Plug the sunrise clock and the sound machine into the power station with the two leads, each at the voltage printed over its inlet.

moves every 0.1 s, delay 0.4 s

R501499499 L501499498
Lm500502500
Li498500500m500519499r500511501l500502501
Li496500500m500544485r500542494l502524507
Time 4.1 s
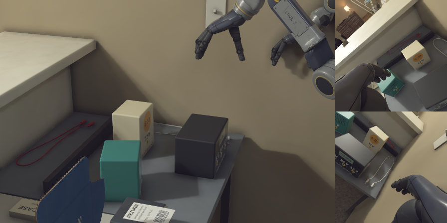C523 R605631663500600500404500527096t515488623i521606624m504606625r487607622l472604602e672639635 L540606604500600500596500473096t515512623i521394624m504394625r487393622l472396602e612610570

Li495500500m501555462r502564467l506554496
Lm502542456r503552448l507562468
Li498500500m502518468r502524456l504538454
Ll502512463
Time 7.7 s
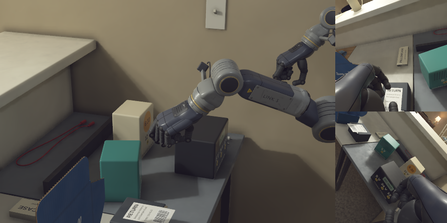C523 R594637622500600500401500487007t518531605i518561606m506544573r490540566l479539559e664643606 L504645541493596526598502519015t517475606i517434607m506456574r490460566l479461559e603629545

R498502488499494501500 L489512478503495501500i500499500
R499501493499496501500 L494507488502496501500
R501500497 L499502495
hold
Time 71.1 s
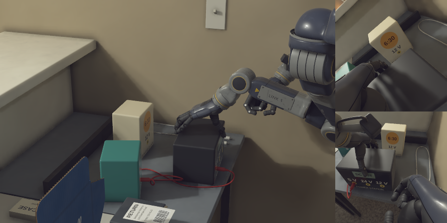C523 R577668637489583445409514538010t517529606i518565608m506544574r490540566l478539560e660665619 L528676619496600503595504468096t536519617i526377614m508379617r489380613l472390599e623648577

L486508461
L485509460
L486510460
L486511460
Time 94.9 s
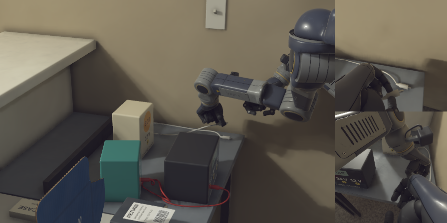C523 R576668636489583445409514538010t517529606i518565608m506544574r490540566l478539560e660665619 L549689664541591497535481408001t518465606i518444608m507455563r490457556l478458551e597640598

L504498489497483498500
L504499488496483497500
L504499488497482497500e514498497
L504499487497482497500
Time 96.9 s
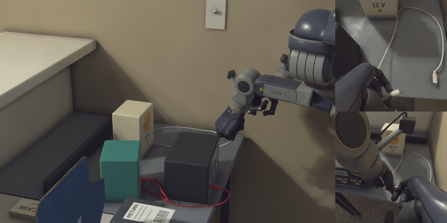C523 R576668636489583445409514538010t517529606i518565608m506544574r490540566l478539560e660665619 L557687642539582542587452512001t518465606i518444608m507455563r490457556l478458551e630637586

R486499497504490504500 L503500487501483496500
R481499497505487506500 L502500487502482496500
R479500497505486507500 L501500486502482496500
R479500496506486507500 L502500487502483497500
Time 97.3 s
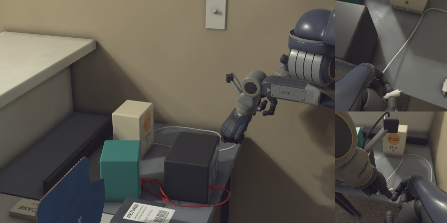C523 R576668636490583446408513537010t517529606i518565608m506544574r490540566l478539560e659665619 L559687637531579552578447534001t518465606i518444608m507455563r490457556l478458551e635633584

R479500496506485507500 L501500487502483497500
R479500497506485507500 L501500487503482497500
R479500497506485507500 L499500486503482498500
R479499496506486507500 L499500487503483498500
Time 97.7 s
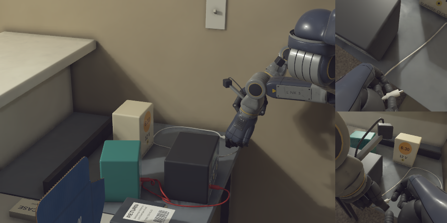C523 R567668636493587450402502518010t517529606i518565608m506544574r490540566l478539560e654663623 L559687631519576563560441554001t518465606i518444608m507455563r490457556l478458551e639629583

R479499496506486507500 L499501486503483497500
R479500497506485507500 L498502485504482497500
R479500497506485507500 L496504483504482498500
R479500496506486507500 L495507479503482498500
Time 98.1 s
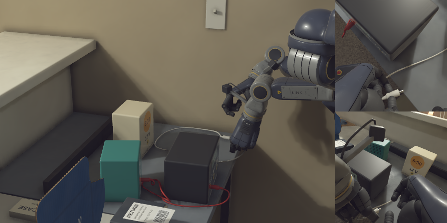C523 R559668635495590456400492497010t517529606i518565608m506544574r490540566l478539560e647660628 L559687626505573568544437564001t518465606i518444608m507455563r490457556l478458551e643625582

R480500496505486506500 L494513474503485499500
R482500497505487506500 L492521470502491499500
R485499497505489506500 L491522470501495499500
R488499498504491504500 L493518475500498500500
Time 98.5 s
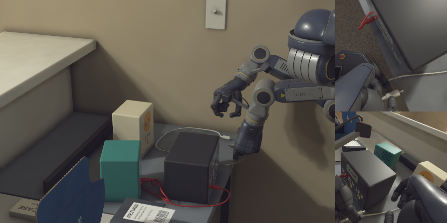C523 R549669634495593463405484473010t517529606i518565608m506544574r490540566l478539560e640656633 L557688620489569572523432569001t518465606i518444608m507455563r490457556l478458551e645621583

R493500498502495502500 L496512484
R498500499
R500499499500500501500
L501499499i501507496
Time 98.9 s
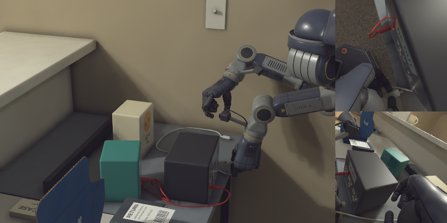C523 R540669633493595470415478451010t517529606i518565608m506544574r490540566l478539560e632651636 L553697607478567571510429570001t518465606i518444608m507455563r490457556l478458551e644624582

hold
L499500500
L496499500
L494499501
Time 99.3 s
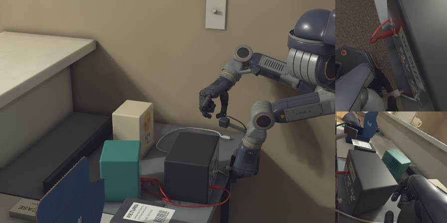C523 R539669633492595471417477449010t517529606i518565608m506544574r490540566l478539560e630649637 L552699604478567571510429570001t518465606i518444608m507455563r490457556l478458551e643627580

L494499501
L495499500
L495499500
L496499501
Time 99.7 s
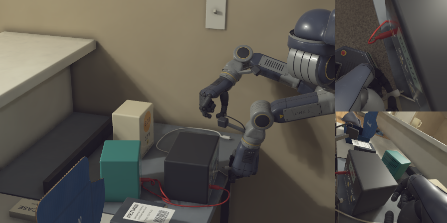C523 R539669633492595471417477449010t517529606i518565608m506544574r490540566l478539560e630649637 L551699604478567571510429570001t518465606i518444608m507455563r490457556l478458551e642627581

L496499501
L497500500
L497500500
hold
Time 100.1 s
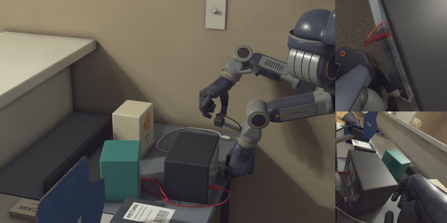C523 R539669633492595471417477449010t517529606i518565608m506544574r490540566l478539560e630649637 L548698605478567571510429570001t518465606i518444608m507455563r490457556l478458551e640629583

Lt502493497i502507495
Lt502491496i502509494
Lt502490495i502510493
Lt502488494i502511493
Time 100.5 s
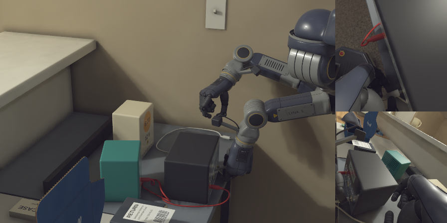C523 R539669633492595471417477449010t517529606i518565608m506544574r490540566l478539560e630649637 L547698606478567571510429570001t517465606i518444608m507455563r490457556l478458551e638630584

R497500494 Lt503482490i504516489
R492501485 Lt504479487i505519486
R485501476500499500500 Lt504478487i505520486
R480501468 Li505520485
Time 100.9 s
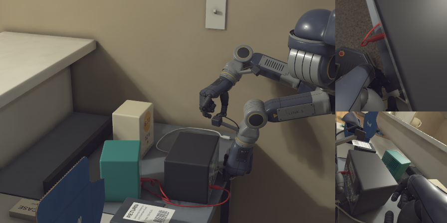C523 R539669633492595471417477449010t517529606i518565608m506544574r490540566l478539560e630649637 L547698606478567571510429570000t517465606i519444607m507455563r490457556l478458551e638630584

R477502464
R477503463501500500500
R478502465
R479501467 L499500498
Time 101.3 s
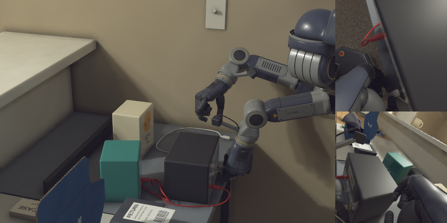C523 R534669626492595470418477448010t517529606i518565608m506544574r490540566l478539560e628649635 L547698606478567571510429570000t518464606i519444608m507455563r490457556l478458551e638630584

R483503473
R489507481
R495509489 L498499499
R498509496
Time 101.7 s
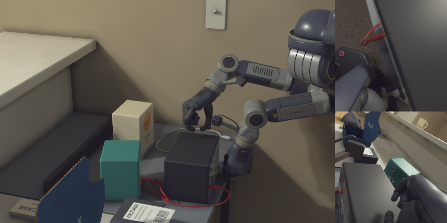C523 R524671610493595471418478448010t517529606i518565608m506544574r490540566l478539560e622645631 L547698606478567571510429570000t518464606i519444608m507455563r490457556l478458551e638630584

R500509499 L497500499
R501509500 L495500499
R501511499 L493500500
R501513499 L490500500
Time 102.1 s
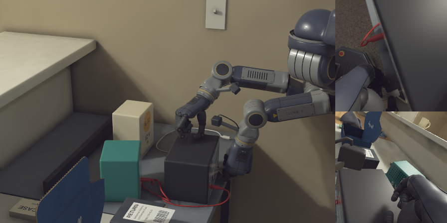C523 R519674603493595471418478448010t517529606i518565608m506544574r490540566l478539560e618643627 L547698606478567571510429570000t518464606i519444608m507455563r490457556l478458551e638630584

L489500500
Rt499499501 L489500501
R501513499499499500500 L489499501
hold
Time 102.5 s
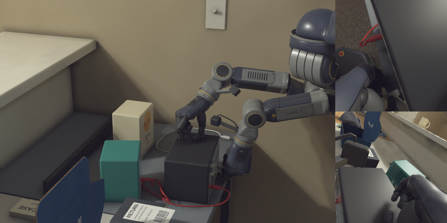C523 R519674603492596471418478448010t518529606i518565608m506544574r490540566l478539560e618643627 L546698606479567571510429570000t517464606i519444608m507455563r490457556l478458551e637630584

hold
R501500499t498498501 L497499499t505484491i504516489
R502489502500500500500 L500499499500500500500t501494497i501506497
R504483509500501500500t498497501 L500499499t500501500i500499500
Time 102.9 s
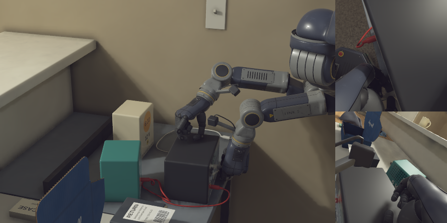C523 R519675603493596472418478447010t519530606i518565608m506544574r490540566l478539560e617643627 L544699606479567571510429570000t516464606i519444608m507455563r490457556l478458551e635631586

R509484515500502499500t500500501 L501498498t500502500i500498500
R512488518500502499500t501501500 L504490493500502500500t500504501i499497500
R512490519500503498500 L508481488499505500500t500504501i499496500e507499493
R510489519501503498500 L511476495498511501500t501506500i499492500m500501505r500502504l501502502e508500490
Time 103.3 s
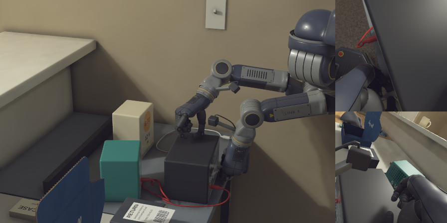C523 R519672604494596472417479447011t517528607i518565608m506544574r490540566l478539560e617643628 L544699606479567571510429570000t516465606i519443608m507455563r490457556l478458551e636631585

R508488519501503498500 L512477505497516501500m500502507l501503503e506502490
R505485518501503497500 L512482510497518502500m500502508r500502507l500501504
R501482516501503497500 L511487511497518502500m500500506r500500504l500501503
R498480514501503497500 L510491511497518502500m500499504r500500502
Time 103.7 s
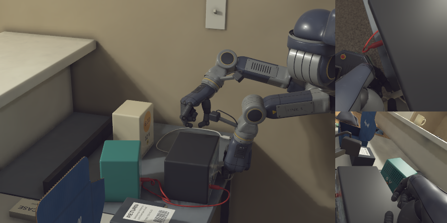C523 R524667613495596473415482451011t517529607i518565608m506544574r490540566l478539560e620644631 L546693603482568571514430570007t516469607i518439608m507455563r490457556l478458551e638630584

R496480512500503497500 L510494510498518503500m500499503r500500502l500500502
R494479510500503498500 L510496510498518503500l500500502
R494478509501503498500 L510498509498518503500r500500502
R494478509501503498500 L510499509498518504500r500500502l501500502
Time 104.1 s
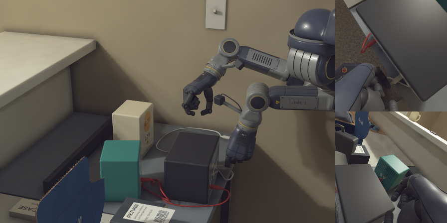C523 R525661620497597474412485454011t518529607i518565608m506544574r490540566l478539560e619642634 L551686607497571570532434568012t517472606i517433608m507457571r490459562l478460555e640631579

R494479509501503498500 L510499510498518504500
R494479510501503498500 L510500509498518503500r500501501l501500502e500502498
R494478510501503498500 L510501509498518503500r500501501l500500501e501499501
R493478510500503498500 L510501510498518504500
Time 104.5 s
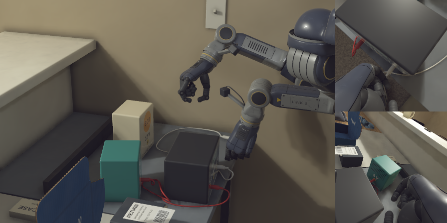C523 R522651626500597475409489459011t518529607i518565608m506544574r490540566l478539560e615635637 L557684612515574565555439557013t517472606i517433608m507457574r490459564l478461558e641634574

R493478509500503498500 L510501509498518504500
R494478509501503498500 L510501509499518504500e500500500
R494478509501503498500 L510501509499518504500e502496503
R494479509501503498500 L510501509499518504500
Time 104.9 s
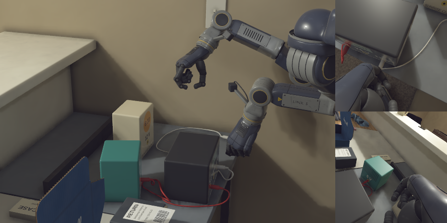C523 R519641630502597476407493463011t518529607i518565608m506544574r490540566l478539560e610627639 L561685616528577557572444541013t517472606i517433608m507457574r490460566l479461559e641636572

R494479509501503498500 L510501509499518504500
R494480509501503498500 L510501509500518504500
R495481508501502498500 L511500510501518503500
R496485506500502499500 L511501509501518503500
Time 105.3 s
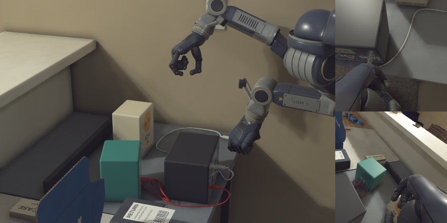C523 R516632635504597476406496467011t518529607i518565608m506544574r490540566l478539560e606618641 L566686620538581545584450520013t517472606i517433608m507457574r490460566l479461559e642636570

R498489504500502499500 L511501509501518504500
R500494502 L511501510501518504500
L511501510501518504500
R501500499 L511501509502518503500
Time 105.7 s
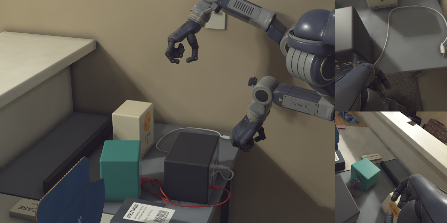C523 R513624639507597477404500471011t518529607i518565608m506544574r490540566l478539560e602606642 L571686624544583534589454495013t517472606i517433608m507457574r490460566l479461559e640640567

L511501509502518503500
L511501509503518504500
L511500509503518503500
L511500509503517503500
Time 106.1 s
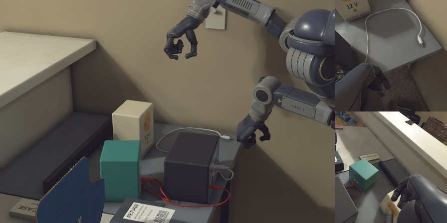C523 R513622640507597477404500472011t518529607i518565608m506544574r490540566l478539560e602602642 L575687628547585522587460470013t517472606i517433608m507457574r490460566l479461559e637645563

L511501509503517503500
L512501509503518503500
L511501509503518503500
L511501509503518502500
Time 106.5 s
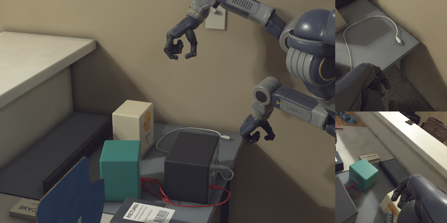C523 R513622640507597477404500472011t518529607i518565608m506544574r490540566l478539560e602602642 L580687632548587512576466445013t517472606i517433608m507457574r490460566l479461559e633649560

L511501509504518502500
L512501509504518502500e484509499
L511501509504518501500e484508501
L511501509504518501500
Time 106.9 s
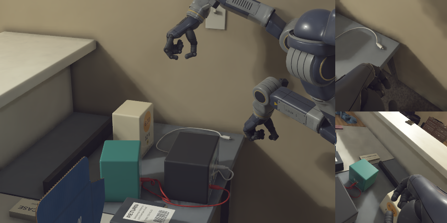C523 R513622640507597477404500472011t518529607i518565608m506544574r490540566l478539560e602602642 L585688636545589502560472425013t517472606i517433608m507457574r490460566l479461559e628652559

L511501509504517501500
L512501508504517500500
L512501508504518500500
L511501509504518500500
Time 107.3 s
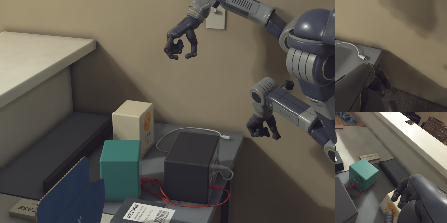C523 R513622640507597477404500472011t518529607i518565608m506544574r490540566l478539560e602602642 L589689640543590495537477410013t517472606i517433608m507457574r490460566l479461559e622656559

L511501509505518499500
L512501509505518499500
L512501509504518499500
L511501508504518499500e498494519
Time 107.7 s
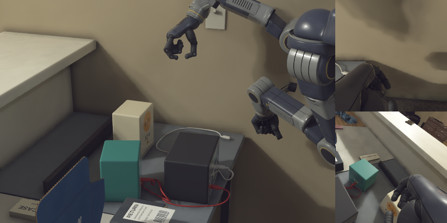C523 R513622640507597477404500472011t518529607i518565608m506544574r490540566l478539560e602602642 L594690644540591488511483402013t517472606i517433608m507457574r490460566l479461559e619657562

L511501508505517499500
L512500509505517499500
L511500509504518499500
L510501508504517499500
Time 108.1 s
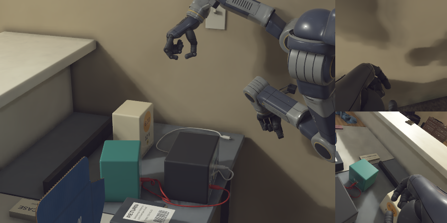C523 R513622640507597477404500472011t518529607i518565608m506544574r490540566l478539560e602602642 L599690648537591483483489402013t517472606i517433608m507457574r490460566l479461559e616655568

L509501507504515500500
L508500505503512500500
L506500503502508499500
L504500501501504499500
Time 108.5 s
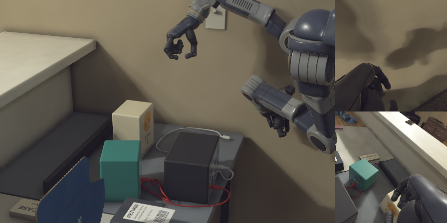C523 R513622640507597477404500472011t518529607i518565608m506544574r490540566l478539560e602602642 L603691651534592480459495409013t517472606i517433608m507457574r490460566l479461559e614653576

hold
hold
hold
B503501503
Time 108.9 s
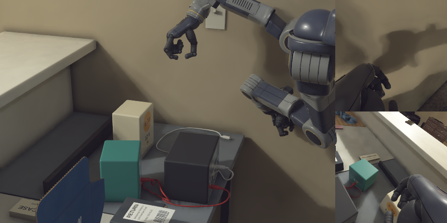C523 R513622640507597477404500472011t518529607i518565608m506544574r490540566l478539560e602602642 L606691654531593478443500418013t517472606i517433608m507457574r490460566l479461559e612651581

B511504514
B523508528
L497500501500500500500 B533512541
L495501501 B541516550
B545518555
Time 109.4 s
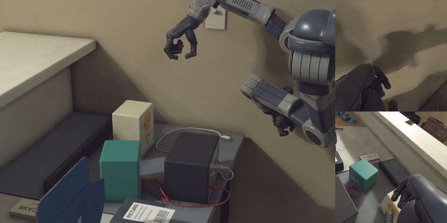C523 R513622640507597477404500472011t518529607i518565608m506544574r490540566l478539560e601602642 L606691654531593478442500418013t517472606i517433608m507457574r490460566l479461559e612651581

B546518556
B542517553
B536514546
B528511535
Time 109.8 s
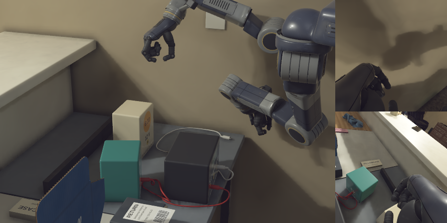C523 R496621633509597477407500463011t518529607i518565608m506544574r490540566l478539560e579602644 L587691656532593481450499413013t517472606i517433608m507457574r490460566l479461559e597651584

B517506522
hold
hold
hold
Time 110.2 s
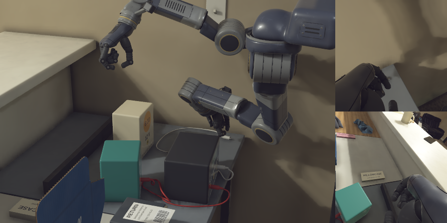C523 R463622615514597480415501447011t518529607i518565608m506544574r490540566l478539560e549602641 L549692654536593487467500406013t517472606i517433608m507457574r490460566l479461559e576651585

hold
hold
hold
hold
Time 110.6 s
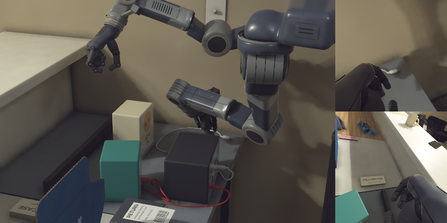C523 R458622610514597480418501443011t518529607i518565608m506544574r490540566l478539560e542603640 L542691653536593489471500404013t517472606i517433608m507457574r490460566l479461559e571651585

hold
hold
hold
L513503519500505500500
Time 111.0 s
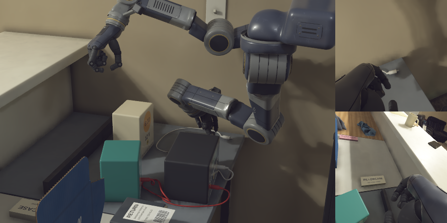C523 R458622610514597480417501444011t518529607i518565608m506544574r490540566l478539560e542602640 L542692653536593489471500404013t517472606i517433608m507457574r490460566l479461559e571651585

L524507538500510500500
L526512541500510500500
L523516534501508501500
L514511520501505501500
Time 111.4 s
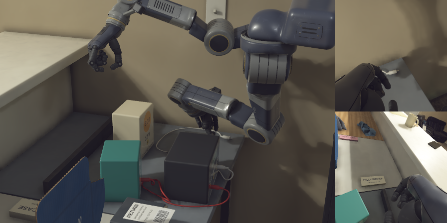C523 R458622610514597480417500444011t518529607i518565608m506544574r490540566l478539560e542602640 L543691653536593489471500404013t517472606i517433608m507457574r490460566l479461559e571651585

hold
hold
hold
L501506504501500500500
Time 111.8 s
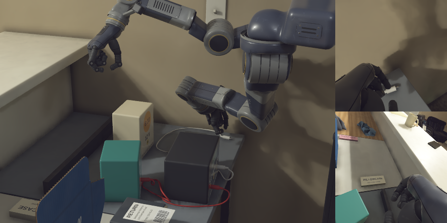C523 R458622610514597480417500444011t518529607i518565608m506544574r490540566l478539560e542602640 L553697669534593483457499410013t517472606i517433608m507456574r490460566l479461559e567644594

L502512509501501500500
L502514511
L502514509
L502512505
